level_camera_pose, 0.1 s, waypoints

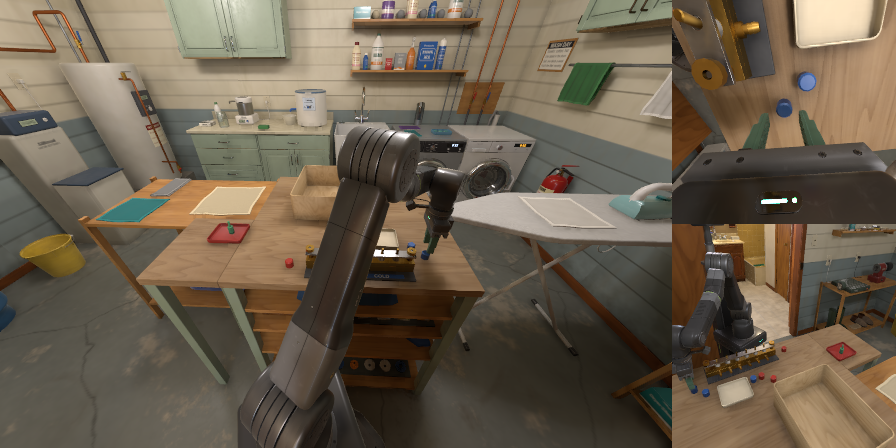R 310 495 569, 0 100 0, 12 0 99, 42. Base. Camera 1415, 0 58 81, 100 0 0
R578624392500600500512500599042 B500500500

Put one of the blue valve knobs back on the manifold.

R577625392500600500506500600042 B501500499
